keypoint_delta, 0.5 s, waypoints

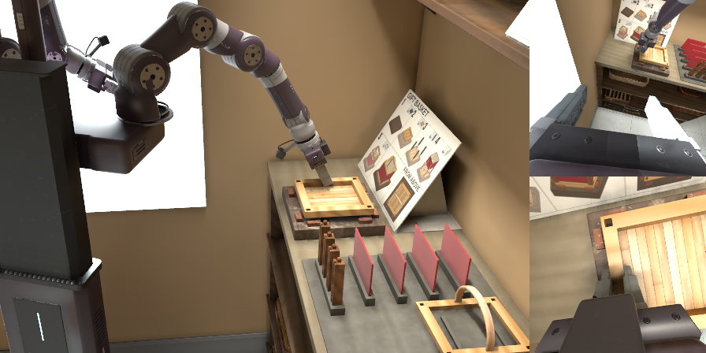R 183 848 1652, 42 90 5, 11 0 -99, 21. L -367 592 1690, 82 54 18, 21 1 -98, 94. Base. Camera 1762, 0 45 89, 100 0 0

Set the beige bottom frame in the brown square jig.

R499517502503499478498499521 L500500499500500501500500501 B500500500
